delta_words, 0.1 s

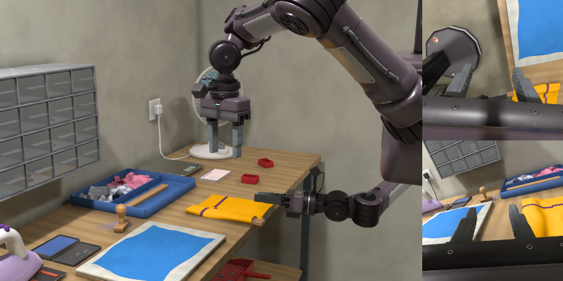R 132 478 1278, -97 -4 25, 24 21 95, 47. L 29 283 1059, 1 100 0, -73 1 68, 59. Base. Camera 1405, 0 24 97, 100 1 0

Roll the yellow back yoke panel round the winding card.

R right 20 down 11 away 21 tipaway 6 cw 7 tipright 3 L right 0 tipaway 0 B500500500
